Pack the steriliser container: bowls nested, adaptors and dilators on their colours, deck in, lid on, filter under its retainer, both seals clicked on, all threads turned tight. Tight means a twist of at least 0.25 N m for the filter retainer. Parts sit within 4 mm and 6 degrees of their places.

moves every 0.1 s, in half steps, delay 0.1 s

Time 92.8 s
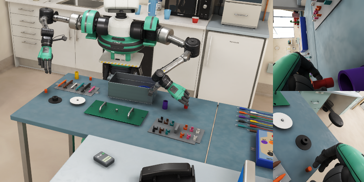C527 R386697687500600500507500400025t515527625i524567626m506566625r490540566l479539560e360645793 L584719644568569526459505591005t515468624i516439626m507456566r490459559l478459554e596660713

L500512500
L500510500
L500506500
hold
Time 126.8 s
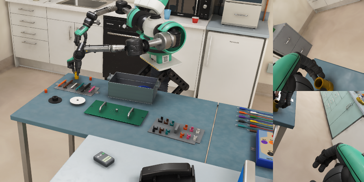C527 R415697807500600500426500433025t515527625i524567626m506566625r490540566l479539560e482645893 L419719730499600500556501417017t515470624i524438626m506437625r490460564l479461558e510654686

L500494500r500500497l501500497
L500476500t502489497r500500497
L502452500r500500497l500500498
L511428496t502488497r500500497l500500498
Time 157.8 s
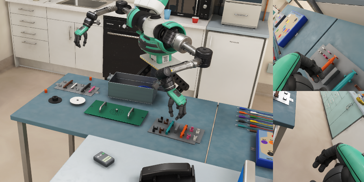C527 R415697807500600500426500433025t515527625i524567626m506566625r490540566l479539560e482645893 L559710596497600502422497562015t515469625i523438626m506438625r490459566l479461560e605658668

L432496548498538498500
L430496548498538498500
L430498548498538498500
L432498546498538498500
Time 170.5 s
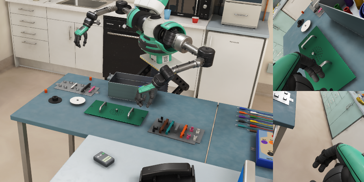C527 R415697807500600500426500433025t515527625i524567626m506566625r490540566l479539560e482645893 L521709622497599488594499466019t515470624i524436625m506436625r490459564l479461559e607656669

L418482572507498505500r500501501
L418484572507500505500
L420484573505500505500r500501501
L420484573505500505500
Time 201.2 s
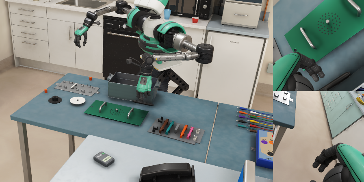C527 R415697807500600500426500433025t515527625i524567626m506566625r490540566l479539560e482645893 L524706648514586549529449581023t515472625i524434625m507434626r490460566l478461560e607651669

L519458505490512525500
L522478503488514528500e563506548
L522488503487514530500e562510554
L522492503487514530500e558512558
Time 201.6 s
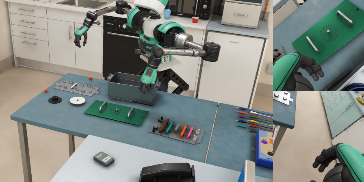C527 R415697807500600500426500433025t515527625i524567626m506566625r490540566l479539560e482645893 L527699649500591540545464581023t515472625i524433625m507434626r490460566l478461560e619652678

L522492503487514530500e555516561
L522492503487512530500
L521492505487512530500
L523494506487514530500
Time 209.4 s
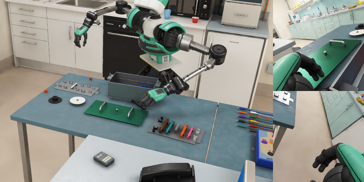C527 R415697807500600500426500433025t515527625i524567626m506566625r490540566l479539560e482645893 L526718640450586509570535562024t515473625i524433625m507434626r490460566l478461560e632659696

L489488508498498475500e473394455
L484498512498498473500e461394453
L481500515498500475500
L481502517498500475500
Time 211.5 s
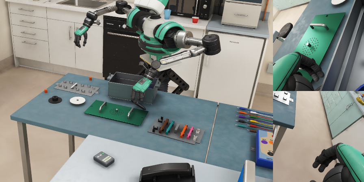C527 R415697807500600500426500433025t515527625i524567626m506566625r490540566l479539560e482645893 L519720649505600504579494560022t515472625i524434625m507435626r490460566l478461560e615641676

L502510500
L502510500
L500512500
L500512500502500500500
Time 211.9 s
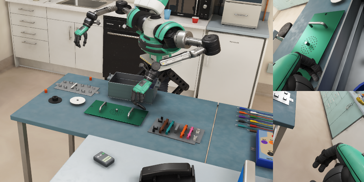C527 R415697807500600500426500433025t515527625i524567626m506566625r490540566l479539560e482645893 L519722649505600504579494560022t515472625i524434625m507435626r490460566l478461560e614641675

L500510500
L502510500500498500500
L502510500
L500510500
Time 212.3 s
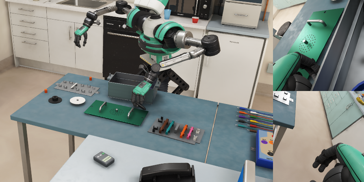C527 R415697807500600500426500433025t515527625i524567626m506566625r490540566l479539560e482645893 L519724649505600505579493561022t515472625i524434625m507435626r490460566l478461560e614642675

hold
L500498500m500499500
hold
L500500500
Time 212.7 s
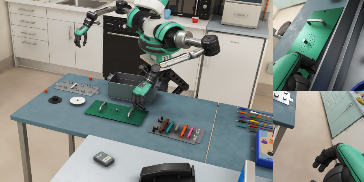C527 R415697807500600500426500433025t515527625i524567626m506566625r490540566l479539560e482645893 L519725649505600505579493561022t515472625i523435625m507435625r490460566l478461560e614642675

hold
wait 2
Lt500496500i500503500m500504500
Lt500494500i500505500m500505500
L500500498t500494500i500505500m500505500
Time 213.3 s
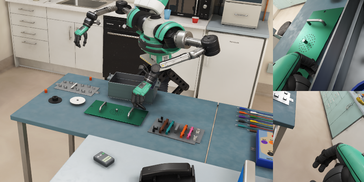C527 R415697807500600500426500433025t515527625i524567626m506566625r490540566l479539560e482645893 L519725649505600505579493561016t515469625i524437625m507438626r490460566l478461560e614642675

L500496498t500494500i500505500m500506500
L502478498t500499500i500505500m500506500
L503460496500502498500t500497499i500501500m500501499
L511456479500512498500t501491497i500502499m499502498r500500499l501500499
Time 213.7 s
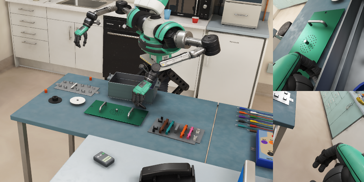C527 R415697807500600500426500433025t515527625i524567626m506566625r490540566l479539560e482645893 L519721648505600505579493561012t515468625i524441626m507441626r490460566l478461560e615641676

L520464461500524500500t501486495i499503498m499503497r500500497l501500497
L526478447502532500500t501486496i499505498m499505498
L527490441502536500500t501488497i499506498m500506498r500500497l501500497
L528496440500538500500t501489497r500500497l501500497
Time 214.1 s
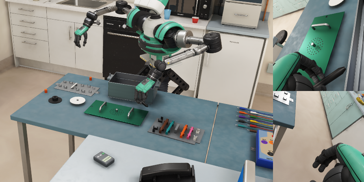C527 R415697807500600500426500433025t515527625i524567626m506566625r490540566l479539560e482645893 L524715638507600504590492543010t515465624i524440625m506440626r490460563l479461557e617639678

L527496441500538500500r500500497
L527496441500538500500r500500497l500500498
L529496442500538500500
L529496442500538500500r500500497l500499498
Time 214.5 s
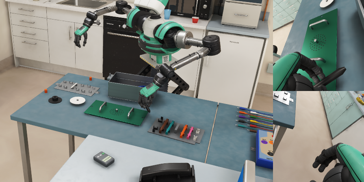C527 R415697807500600500426500433025t515527625i524567626m506566625r490540566l479539560e482645893 L530715625508600502598492517010t515465625i524440625m506440626r491460560l479461554e615643675

L527494441500536500500
L527494441500536500500
L529496442500538500500r499499499l500499499
L530496440498538500500
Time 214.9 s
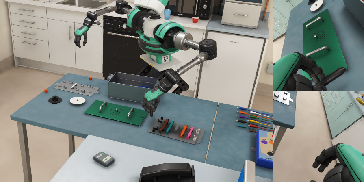C527 R415697807500600500426500433025t515527625i524567626m506566625r490540566l479539560e482645893 L537714612508600500599492490010t515465625i524440625m506440626r490460558l479460552e608648670

L528496440498536500500
L527496443498532498500r500499499l500499499
L524500451500528498500
L515512468500520500500
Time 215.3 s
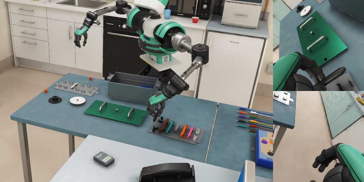C527 R415697807500600500426500433025t515527625i524567626m506566625r490540566l479539560e482645893 L542714600508600498594491467010t515465625i524440625m506440626r490459557l478459551e595653663

L509524483498510500500r500498499
L505520495
hold
hold
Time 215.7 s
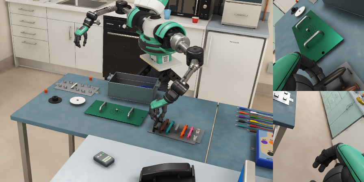C527 R415697807500600500426500433025t515527625i524567626m506566625r490540566l479539560e482645893 L543717598508600497592491462010t515465625i524440625m506440626r490457556l478458551e592655662

hold
L501508496500502500500
L501518496
L500522498502502500500
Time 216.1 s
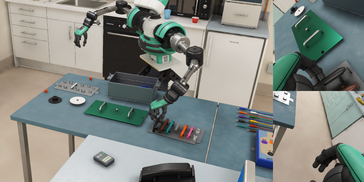C527 R415697807500600500426500433025t515527625i524567626m506566625r490540566l479539560e482645893 L543719597508600497592491462010t515465625i524440625m506440626r490457556l478458551e591655661

L500518498
hold
hold
hold
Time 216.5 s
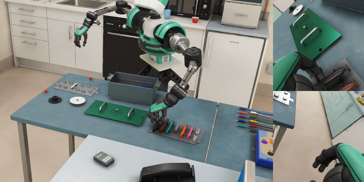C527 R415697807500600500426500433025t515527625i524567626m506566625r490540566l479539560e482645893 L544722597508600498592491461010t515465625i524440625m506440626r490457556l478458551e589656661

Lt500494498i499503499m500503498
Lt501500500i500501500m500501500
L500498502t500501500i500499500m500499500
L500494502t500501500i500498500m500498500
L502478500t500501500i500497500m500497500
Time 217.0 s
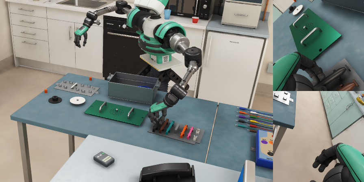C527 R415697807500600500426500433025t515527625i524567626m506566625r490540566l479539560e482645893 L543721597508600498592491461013t515467625i524439626m507439626r490457556l478458551e590656661

L499458504t500503500i500497500m500497500r500501501l500501501
L483444518500500502500i500499500r500501502
L463444533502500502500r500502506l500501504
L440466547501500504500r500501504l500501504
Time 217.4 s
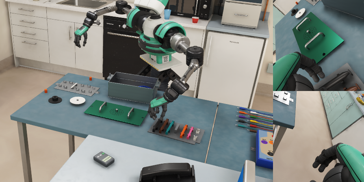C527 R415697807500600500426500433025t515527625i524567626m506566625r490540566l479539560e482645893 L541712600507600497592492461018t515470625i524437625m507436626r490458557l478459552e594653662

L424492559501498504500r500501507l501501506
L419504566503498505500
L419504566503498505500r500501503l501501504
L419504566501498506500m500501500r500500502l500500502
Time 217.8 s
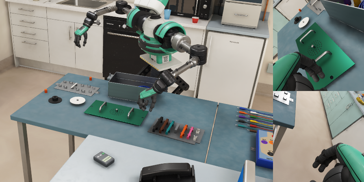C527 R415697807500600500426500433025t515527625i524567626m506566625r490540566l479539560e482645893 L525710612504600499592496462018t515470625i524437625m507436626r490460565l479461558e597652663

L419506566501498506500l500500501
L419506566
L417504566503500505500
L417504566503498507500
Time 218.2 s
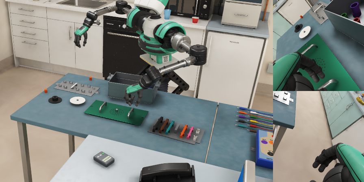C527 R415697807500600500426500433025t515527625i524567626m506566625r490540566l479539560e482645893 L507711627501600500593499463018t515470625i524437625m507437626r490460566l479461560e594653662

L417506564501498506500
L419506564501498506500
L419504566e463506488
L419504566501498504500
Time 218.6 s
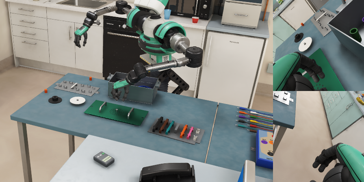C527 R415697807500600500426500433025t515527625i524567626m506566625r490540566l479539560e482645893 L489713641497600502593503464017t515470625i524437625m507437626r490460566l479461560e587656660

L417502564501498506500
L419508566501498506500
L419506566501498506500
L419504566501500506500
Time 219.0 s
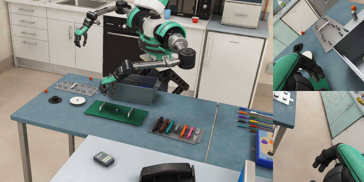C527 R415697807500600500426500433025t515527625i524567626m506566625r490540566l479539560e482645893 L471714655493600503594507465017t515470625i524437625m507437626r490460566l479461560e576658658

L419504566501500506500
L417504566501498504500e429508501
L417506564501498504500
L419504564501498506500
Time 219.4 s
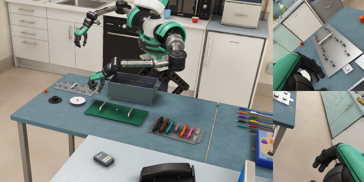C527 R415697807500600500426500433025t515527625i524567626m506566625r490540566l479539560e482645893 L453715670490599504593511466017t515470625i524437625m507437626r490460566l479461560e561661658

L419506566501498506500
L419504566501498506500
L419504564501498506500e424504521
L426504561501498506500
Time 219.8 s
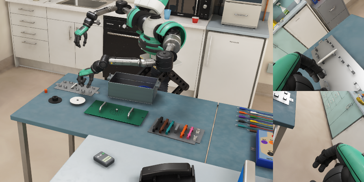C527 R415697807500600500426500433025t515527625i524567626m506566625r490540566l479539560e482645893 L436716684486599505593515467017t515470625i524437625m507437626r490460566l479461560e545663662

L433504554
L449502541499498504500
L465500529499498504500
L482500513
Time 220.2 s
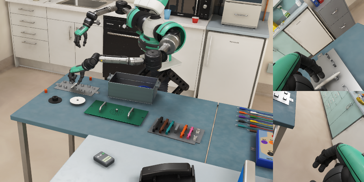C527 R415697807500600500426500433025t515527625i524567626m506566625r490540566l479539560e482645893 L422717695484599505593517468017t515470625i524437625m507437626r490460566l479461560e534664667

hold
hold
L502498500
hold
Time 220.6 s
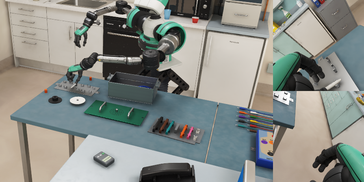C527 R415697807500600500426500433025t515527625i524567626m506566625r490540566l479539560e482645893 L421717696483598505593518468017t515470625i524437625m507437626r490460566l479461560e533665667

L500500500
L500514498
L500526498
L502530498502500500500
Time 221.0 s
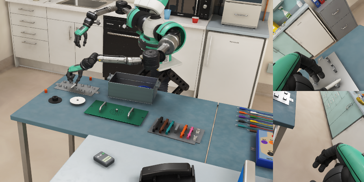C527 R415697807500600500426500433025t515527625i524567626m506566625r490540566l479539560e482645893 L421719696483598505593518468017t515470625i524437625m507437626r490460566l479461560e533666668

L502526500
L500516500
hold
hold
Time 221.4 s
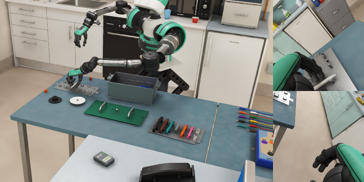C527 R415697807500600500426500433025t515527625i524567626m506566625r490540566l479539560e482645893 L421723696483598506593518468017t515470625i524437625m507437626r490460566l479461560e533668668

Lt500496500i500503500m500504500
Lt500494500i500505500m500506500
Lt500494500i500505500m500506500
Lt500494500i500506500m500506500
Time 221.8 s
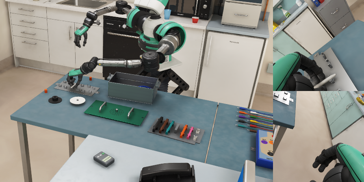C527 R415697807500600500426500433025t515527625i524567626m506566625r490540566l479539560e482645893 L421723696483598506593518468008t515465625i524441626m507443626r490460566l479461560e533668668

Lt500494500i500506500m500506500
Lt500499499m500501499
Lt500493498i499502499m499503498r500500499
Lt501488496i499503498m499505497r500500497l500500498
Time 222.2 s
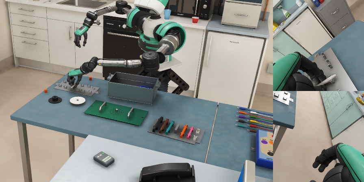C527 R415697807500600500426500433025t515527625i524567626m506566625r490540566l479539560e482645893 L421723696483598506593518468005t515464625i524444626m507444626r490460566l479461560e533668668

Lt501485495i498505497m499507497l501500497
Lr500500497
L500494500t501488496r500500497l501499497
L500476500
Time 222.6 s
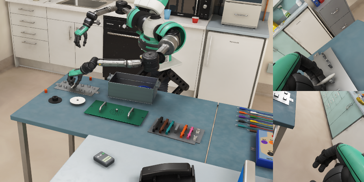C527 R415697807500600500426500433025t515527625i524567626m506566625r490540566l479539560e482645893 L421723696483598506593518468003t515462625i523444625m506444626r490460562l479461556e533668668

L503454496r500500497l500500498e505474493
L516442486500490498500r500500497l500500498
L532442475500480498500
L546464465500470498500r499499497l500499498
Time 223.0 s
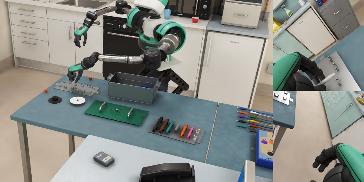C527 R415697807500600500426500433025t515527625i524567626m506566625r490540566l479539560e482645893 L424713693483598505595518475003t515462625i523444625m506445626r491460559l479460553e537661665

L551486455501464496500
L554498454501462496500
L556500454501462496500r500499499l500499499
L556500454501462496500
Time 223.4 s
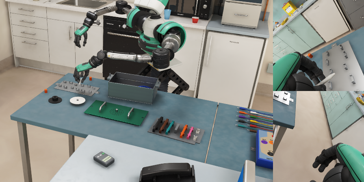C527 R415697807500600500426500433025t515527625i524567626m506566625r490540566l479539560e482645893 L436711683484599501599516501003t515462625i523444625m506445626r490459557l478459552e549659660

L556500454502462498500
L556500454502462498500r500499499
L555500456501462496500
L553498456501462496500
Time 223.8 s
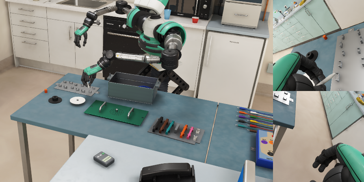C527 R415697807500600500426500433025t515527625i524567626m506566625r490540566l479539560e482645893 L448711673486599498595514529003t515462625i523444625m506445626r490458556l478458551e560659658

L555500456501462496500
L556500454501464496500
L556500454501464496500
L555500456503462496500e535490499
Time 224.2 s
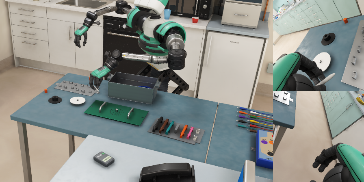C527 R415697807500600500426500433025t515527625i524567626m506566625r490540566l479539560e482645893 L460711663489599496583511554003t515462625i523444625m506445626r490458556l478458551e569658658

L555500456503462496500e530488501
L556498454501462496500
L556498454501462496500
L555500456501464496500
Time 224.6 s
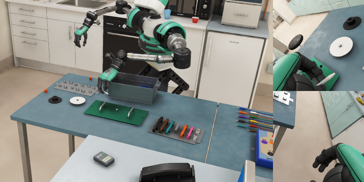C527 R415697807500600500426500433025t515527625i524567626m506566625r490540566l479539560e482645893 L472711654493600495565509576003t515462625i523444625m506445626r490458556l478458551e576656658

L553500456501464496500
L556500454501462496500
L556500454502462498500
L555500456502462498500
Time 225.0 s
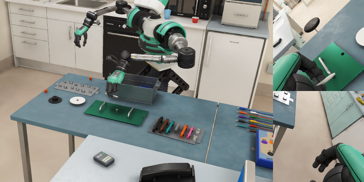C527 R415697807500600500426500433025t515527625i524567626m506566625r490540566l479539560e482645893 L484711644496600494542507591003t515462625i523444625m506445626r490458556l478458551e581656659

L556498454502462498500
L556498454502464498500
L556500454502464500500
L555500456502462500500t500488496
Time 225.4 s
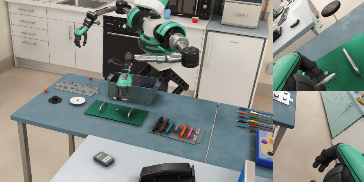C527 R415697807500600500426500433025t515527625i524567626m506566625r490540566l479539560e482645893 L496711634498600495516505599003t515462625i523444625m506445626r490458556l478458551e586655660

L555500456502462500500
L556500454502462500500
L556500454504464501500
L556500454504464501500
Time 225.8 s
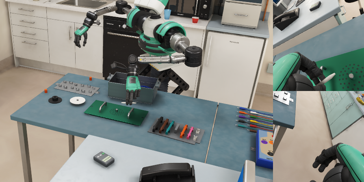C527 R415697807500600500426500433025t515527625i524567626m506566625r490540566l479539560e482645893 L508711624498600497488503599003t515462625i523444625m506445626r490458556l478458551e590654661

L556498454502462500500
L555498456502462500500
L555500456502462502500
L555500456502462502500
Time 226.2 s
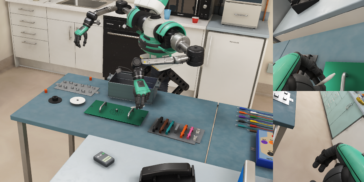C527 R415697807500600500426500433025t515527625i524567626m506566625r490540566l479539560e482645893 L520711614498600498460501592003t515462625i523444625m506445626r490458556l478458551e593653662

L556500454502464500500
L556500454504464501500
L555498456504462501500
L555498456502462502500
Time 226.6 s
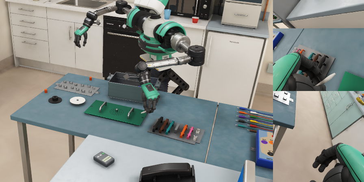C527 R415697807500600500426500433025t515527625i524567626m506566625r490540566l479539560e482645893 L532711604497600500436498577003t515462625i523444625m506445626r490458556l478458551e593653662

L553500456502464502500
L555500456502464500500
L555500456502464500500
L551500457502464500500
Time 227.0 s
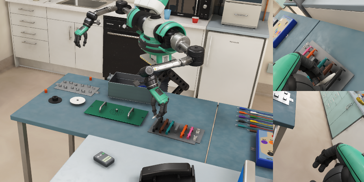C527 R415697807500600500426500433025t515527625i524567626m506566625r490540566l479539560e482645893 L544711594496600501418496557003t515462625i523444625m506445626r490458556l478458551e592654662

L546500463502468500500
L535500471502476500500
L525500480500484500500
L512498490500492500500
